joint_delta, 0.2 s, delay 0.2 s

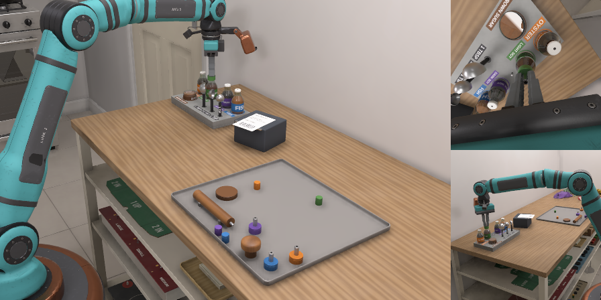R joints -32 24 74 0 81 50, 770 442 124, 1 1 -100, 31 95 1, 9. Base. Camera 275 -1255 680, 28 86 -44, 95 -30 0

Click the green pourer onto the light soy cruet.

R500503495499508500491 B500500500
